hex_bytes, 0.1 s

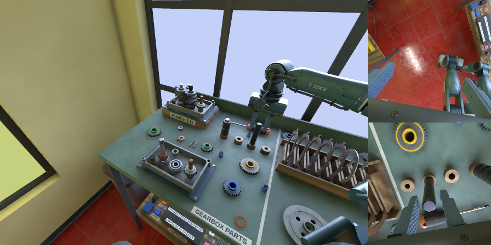R 283 374 462, 0 100 0, -86 0 52, 35. L -445 221 60, 0 100 -1, 94 0 34, 110. Base. Head -20 38. Camera 492, 0 61 79, 100 0 0

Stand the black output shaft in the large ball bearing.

800800800800800800FFF800800800800800800000800800800800800
